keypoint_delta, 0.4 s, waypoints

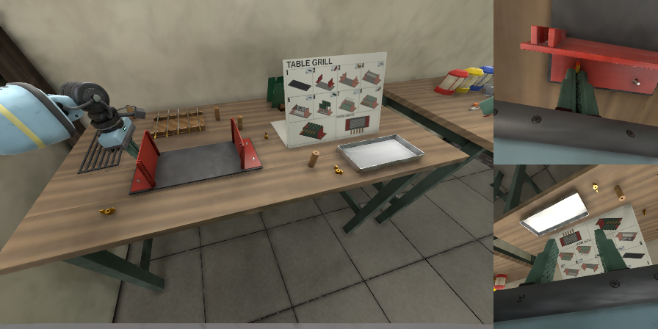R 384 112 225, -1 88 47, -100 -1 -1, 50. L -362 385 403, 14 99 4, 19 1 -98, 3. Base. Head 0 47. Camera 425, 0 73 69, 100 0 0

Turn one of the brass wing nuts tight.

R500500500 L499501500494501504507499496 B500500500 E499499
